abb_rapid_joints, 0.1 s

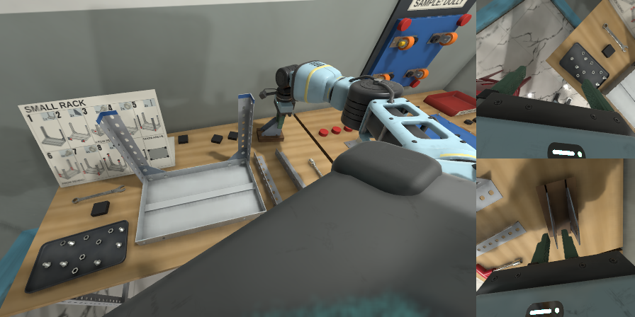R joints 97 49 -91 45 91 -80 114, 570 -534 90, -1 -1 -100, 89 -46 0, 24. L joints 111 86 -87 127 78 -84 -124, 407 418 242, 34 8 -94, 25 -97 1, 110. Torso joints 478. Base. Head -32 49. Camera 130 -42 576, 56 -35 -75, -53 -85 0
T_ROB_R: MoveAbsJ [96.6,48.9,-91.1,45.3,90.9,-79.6,114.2], vmax, fine, tool0;
T_ROB_R: g_MoveTo 24.3;
T_ROB_L: MoveAbsJ [110.7,86.0,-86.5,127.3,78.2,-84.1,-123.7], vmax, fine, tool0;
T_ROB_L: g_MoveTo 110.0;
Set_torso [477.6];
Set_base [0.0,0.0,0.0];
Set_head [-32.1,48.7];

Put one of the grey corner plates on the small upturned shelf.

T_ROB_R: MoveAbsJ [96.2,48.6,-91.0,44.9,91.0,-79.4,113.8], vmax, fine, tool0;
Set_base [0.1,0.0,0.0];
